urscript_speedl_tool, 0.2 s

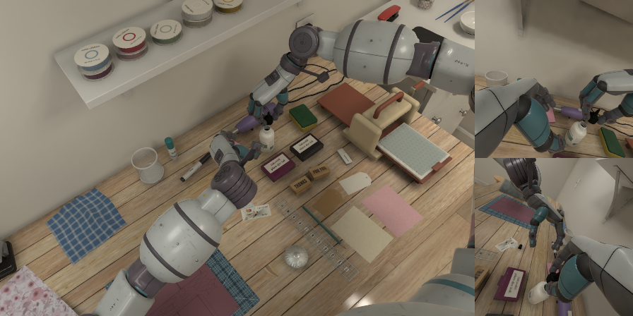R 42 806 705, -1 100 -1, -94 -1 -33, 16, tips 21 37 153, 29 76 155, 5 70 154. L -35 823 616, 46 66 60, 80 -2 -60, 70, tips 22 -13 153, 30 -103 155, 6 -103 155. Camera 974, -5 82 57, 100 6 0

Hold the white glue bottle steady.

speedl(in_tool([-0.051, -0.004, 0.064, 0.00, 0.00, 0.00]), a=5) # right
rq_move(252) # right
set_thumb([0.000, 0.000, 0.000]) # right
set_index([0.000, 0.000, 0.000]) # right
set_middle([0.000, 0.000, 0.000]) # right
speedl(in_tool([-0.001, -0.008, 0.237, 0.00, 0.00, 0.00]), a=5) # left
rq_move(105) # left
set_thumb([0.000, 0.000, 0.000]) # left
set_index([0.000, 0.000, 0.000]) # left
set_middle([0.000, 0.000, 0.000]) # left
